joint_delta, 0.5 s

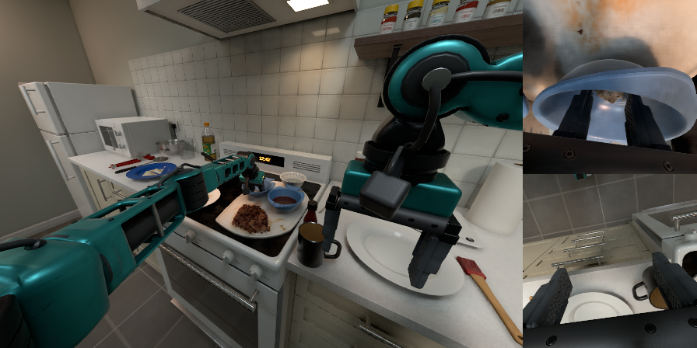R joints 112 14 -84 101 -67 96 -90, 346 13 1136, 0 0 -100, 0 100 0, 94. L joints 81 30 -78 24 79 -55 3, 718 424 950, 52 6 -85, -15 99 -2, 38. Torso joints 221. Camera 119 48 1331, 79 47 -39, 51 -86 0

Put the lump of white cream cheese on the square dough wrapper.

L496505495513492505516494
